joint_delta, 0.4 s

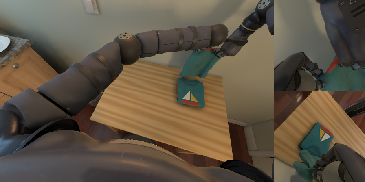R joints 87 39 -77 58 91 -99 -156, 654 -329 1051, 55 6 -84, -83 13 -54, 0, tips 17 35 125, 21 51 126, 1 50 126, -13 48 121, -28 49 110. L joints 85 -17 -86 52 35 -69 73, 655 -212 1053, 24 -7 -97, -97 8 -25, 2, tips 11 -35 125, 22 -51 126, 5 -54 129, -13 -49 122, -27 -49 109. Torso joints 738. Camera 115 15 1432, 48 11 -87, 22 -98 0

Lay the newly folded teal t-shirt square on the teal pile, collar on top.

R486477503452489521475499t504543477i497475486m504487493r500500500l500500500 L482490497458485540489498t510455476i495526487m500518490r501502499l500500500
